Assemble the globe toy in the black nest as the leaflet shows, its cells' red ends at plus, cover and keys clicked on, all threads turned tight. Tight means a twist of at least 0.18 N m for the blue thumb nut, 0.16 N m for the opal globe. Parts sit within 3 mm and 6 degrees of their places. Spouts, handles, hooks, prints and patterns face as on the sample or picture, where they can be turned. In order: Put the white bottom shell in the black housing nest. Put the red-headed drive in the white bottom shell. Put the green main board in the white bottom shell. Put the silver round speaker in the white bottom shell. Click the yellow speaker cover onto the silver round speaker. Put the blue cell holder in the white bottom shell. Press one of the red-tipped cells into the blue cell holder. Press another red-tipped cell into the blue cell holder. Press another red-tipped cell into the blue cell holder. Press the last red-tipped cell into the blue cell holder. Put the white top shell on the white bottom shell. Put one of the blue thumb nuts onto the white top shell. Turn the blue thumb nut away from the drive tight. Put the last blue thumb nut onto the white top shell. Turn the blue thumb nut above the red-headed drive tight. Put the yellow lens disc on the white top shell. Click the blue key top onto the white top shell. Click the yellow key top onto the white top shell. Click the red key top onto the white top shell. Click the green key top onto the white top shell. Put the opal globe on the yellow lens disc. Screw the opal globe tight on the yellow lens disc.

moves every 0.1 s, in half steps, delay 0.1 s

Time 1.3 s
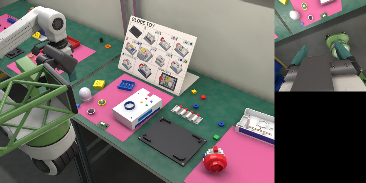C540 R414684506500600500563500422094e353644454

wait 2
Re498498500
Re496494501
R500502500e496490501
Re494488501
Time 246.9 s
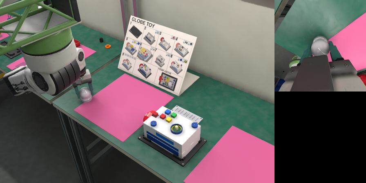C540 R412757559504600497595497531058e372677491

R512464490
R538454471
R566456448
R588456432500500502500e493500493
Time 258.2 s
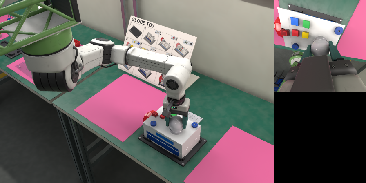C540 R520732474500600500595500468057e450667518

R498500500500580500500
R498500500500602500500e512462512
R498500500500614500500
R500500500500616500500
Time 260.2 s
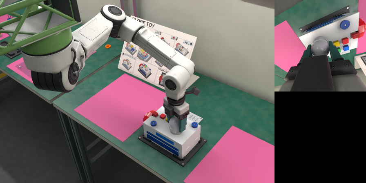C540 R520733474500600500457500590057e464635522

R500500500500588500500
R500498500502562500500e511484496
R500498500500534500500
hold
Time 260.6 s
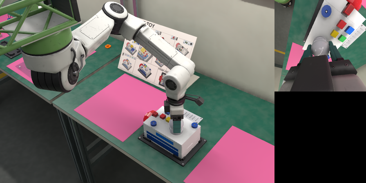C540 R520733474500600500510500600057e466633521

R498500500500506500500
hold
hold
R498500500500504500511
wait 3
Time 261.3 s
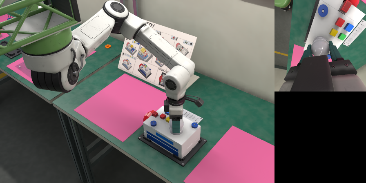C540 R520733474500600500512500599060e466633521

R500498500
R500498500
hold
hold
R500482500
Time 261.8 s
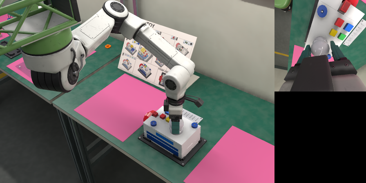C540 R520733474500600500514500599068e466633521

R500462500
R500442500
R499434496
R501440482500492500500
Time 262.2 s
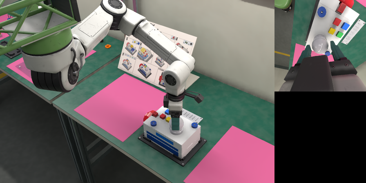C540 R520724474500600500514500599068e464627522

R502458463500484500500e519472491
R504474432500472502500e547482480
R506484410500464500500
R505492414500466500500
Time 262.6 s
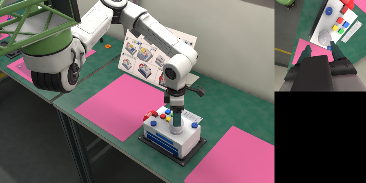C540 R520717467500600500503500600068e468623520

R503498438500476500500
R502498467500486500500
hold
hold
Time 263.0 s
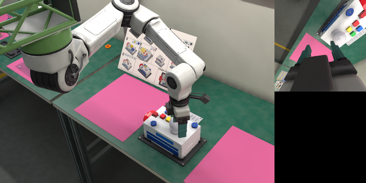C540 R521715453500600500484500599068e478624515

hold
hold
hold
hold
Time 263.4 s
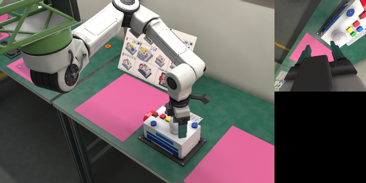C540 R521715453500600500484500599068e478624515

hold
hold
hold
hold
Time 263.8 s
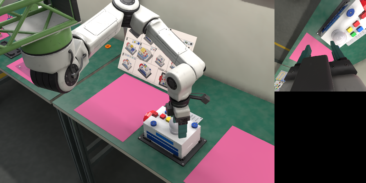C540 R521715453500600500484500599068e478624515

done
